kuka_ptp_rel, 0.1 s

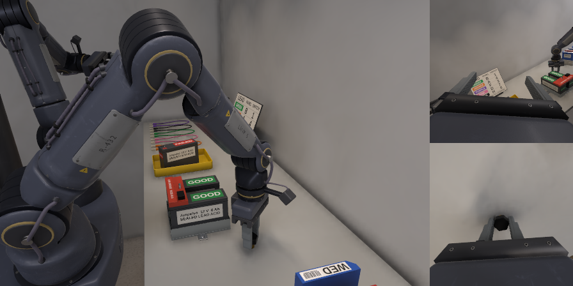R joints 5 40 9 102 -37 45 -99, 472 -200 25, 0 0 -100, -78 -63 0, 31. L joints 56 -16 -25 111 68 103 39, 263 408 412, 88 -48 -7, -46 -79 -39, 110. Torso joints 561. Camera 209 -689 484, 32 88 -35, 93 -36 -4

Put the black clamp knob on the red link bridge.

R: PTP_REL {A1 0.27, A2 -1.57, A3 1.19, A4 -0.21, A5 0.58, A6 2.01, A7 -2.43}
R: GRIP(17.6)
L: PTP_REL {A1 0.02, A2 -0.02, A3 -0.05, A4 -0.01, A5 -0.01, A6 0.07, A7 0.00}
